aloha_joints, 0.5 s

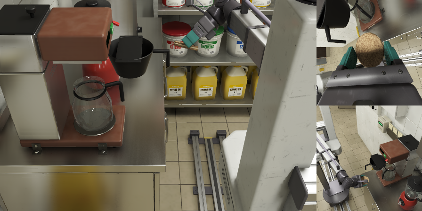R joints -12 106 115 50 -94 -56, 618 259 324, -23 74 -64, 87 -14 -47, 70. Torso joints 870. Camera -486 386 930, 77 -1 -63, -2 -100 0
[-0.201, 0.106, 0.115, 0.879, -1.646, -0.978, 0.74, 0.870]

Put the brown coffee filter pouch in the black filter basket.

[-0.091, 0.081, 0.090, 1.111, -1.660, -0.100, 0.70, 0.869]
